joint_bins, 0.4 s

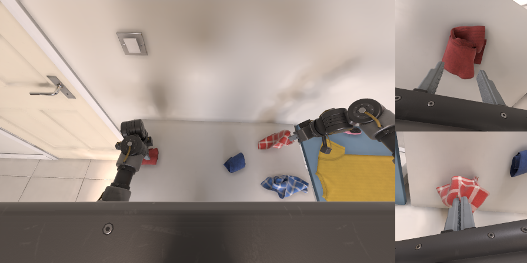R joints 27 54 -34 87 -71 -22 73, 481 -428 931, 20 20 -96, -43 90 10, 2. L joints 7 1 -9 90 20 -96 89, 452 243 847, 0 0 -100, 98 17 0, 60. Torso joints 940. Base. Head 0 60. Camera 117 0 1619, 50 0 -87, 0 -100 0

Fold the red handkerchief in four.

115 149 150 156 139 160 120 0 128 128 128 128 128 128 128 139 128 128 128 128 128 128
